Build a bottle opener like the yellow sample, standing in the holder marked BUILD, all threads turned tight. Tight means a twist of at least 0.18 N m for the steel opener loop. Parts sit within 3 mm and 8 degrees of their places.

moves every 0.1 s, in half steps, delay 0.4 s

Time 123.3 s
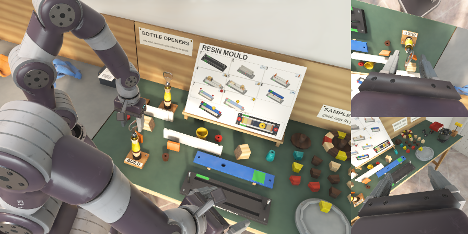C547 R535655324568555548560495420094e455568301 L466690415500600501403500524053e436572398

L498500500502384500500
L500500500502386500500
L500498500502386500500e503498504
Re496504501 L500498500500386500500
L500498500500392500460e502500502
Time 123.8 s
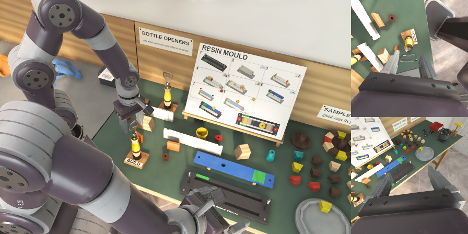C547 R535655324568555548560495420094e455568301 L465690415500600500438500422053e436572398

L500500500502428500460
L500500498502468500467
L500500498500490500500
hold
hold
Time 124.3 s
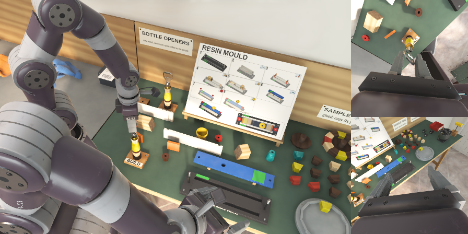C547 R535655324568555548560495420094e455568301 L465689415500600500521500402018e436572398

L498498500500548500500
L498500500498594500500
L500500500498614500500
L500500498498616500500
L500500498498616500500
